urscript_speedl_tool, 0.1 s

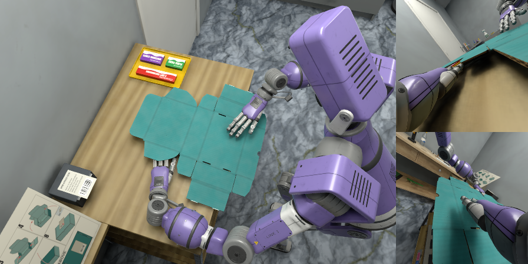R 188 1151 642, -17 97 -17, -69 -24 -68, 29, tips 55 104 75, 27 144 97, 4 153 102, -18 145 98. L -147 1175 443, -2 89 45, 4 45 -89, 29, tips 55 -104 74, 27 -143 97, 5 -153 102, -18 -145 97. Base. Camera 1994, -1 88 47, 100 2 0

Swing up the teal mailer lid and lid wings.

speedl(in_tool([-0.048, 0.077, 0.029, 0.00, 0.00, 0.00]), a=5) # right
rq_move(179) # right
set_thumb([0.000, 0.000, 0.000]) # right
set_index([0.000, 0.000, 0.000]) # right
set_middle([0.000, 0.000, 0.000]) # right
set_ring([0.000, 0.000, 0.000]) # right
speedl(in_tool([0.000, 0.000, 0.000, 0.00, 0.00, 0.00]), a=5) # left
rq_move(178) # left
set_thumb([0.000, 0.000, 0.000]) # left
set_index([0.000, 0.000, 0.000]) # left
set_middle([0.000, 0.000, 0.000]) # left
set_ring([0.000, 0.000, 0.000]) # left
set_base([0.000, 0.000, 0.00])
